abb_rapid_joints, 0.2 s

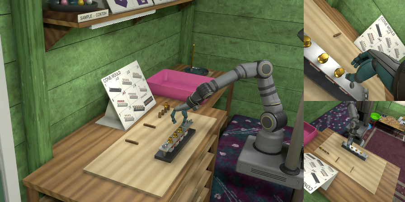R joints 29 21 70 106 -59 47 70, 483 203 110, 1 2 -100, 100 -1 1, 30, tips 12 18 104, 17 60 106, 3 60 105. Torso joints 424. Base. Camera -5 1626 854, 38 -84 -39, -90 -43 5
MoveAbsJ [29.1,20.9,69.9,106.4,-59.0,47.0,70.3], vmax, fine, tool0;
g_MoveTo 29.8;
Set_thumb [12.5,17.9,104.4];
Set_index [17.3,60.5,105.6];
Set_middle [3.2,60.1,105.4];
Set_torso [423.5];
Set_base [0.0,0.0,0.0];

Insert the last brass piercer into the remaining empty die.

MoveAbsJ [37.9,24.6,70.7,103.9,-58.7,44.2,60.6], vmax, fine, tool0;
g_MoveTo 33.9;
Set_thumb [12.7,15.7,104.6];
Set_index [17.3,62.6,105.7];
Set_middle [3.8,62.4,105.4];
Set_base [0.0,-0.1,0.0];
